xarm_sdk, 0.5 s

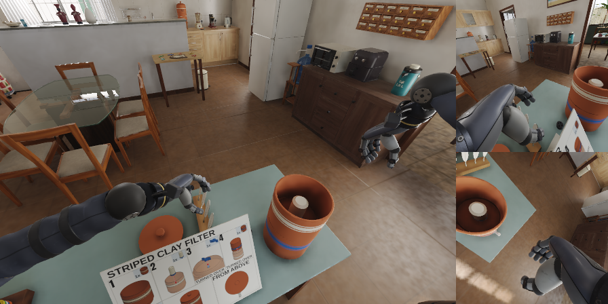R 421 -540 421, -38 -25 -89, 89 16 -43, 42, tips 16 18 124, 21 75 125, 4 75 125, -12 76 122, -28 78 109. L 460 -13 335, -9 -53 -85, -93 35 -11, 56, tips 15 -11 124, 24 -82 125, 6 -82 125, -10 -40 66, -21 -39 60. Base. Head -12 41. Camera 132 -18 801, 74 -16 -66, -21 -98 0
right.set_servo_cartesian([421.0, -540.1, 421.0, -154.3, 9.2, 104.9])
right.set_gripper_position(371)
right.move_thumb(15.5, 18.3, 124.2)
right.move_index(20.5, 75.4, 125.1)
right.move_middle(3.6, 75.0, 124.8)
right.move_ring(-12.5, 75.7, 121.6)
right.move_little(-27.8, 77.6, 109.1)
left.set_servo_cartesian([459.8, -12.9, 335.0, -172.3, -31.4, -114.6])
left.set_gripper_position(496)
left.move_thumb(14.7, -11.2, 124.2)
left.move_index(23.6, -82.4, 125.1)
left.move_middle(6.2, -82.2, 125.1)
left.move_ring(-9.7, -40.2, 66.3)
left.move_little(-21.0, -38.7, 59.7)
base.move(0.0, 0.0, 0.0)
head.move(-12.3, 41.2)

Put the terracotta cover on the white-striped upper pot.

right.set_servo_cartesian([420.4, -542.5, 419.1, -154.2, 9.4, 104.9])
right.set_gripper_position(374)
right.move_thumb(15.7, 18.1, 123.9)
right.move_index(20.5, 75.2, 125.1)
right.move_ring(-12.6, 76.0, 121.2)
left.set_servo_cartesian([499.2, 81.9, 263.5, -174.8, -40.0, -109.8])
left.set_gripper_position(494)
left.move_thumb(14.8, -11.3, 124.2)
left.move_index(23.6, -82.6, 124.7)
left.move_middle(6.1, -82.2, 124.9)
left.move_ring(-9.8, -40.3, 66.2)
left.move_little(-20.8, -38.6, 59.8)
base.move(0.1, 0.0, 0.0)
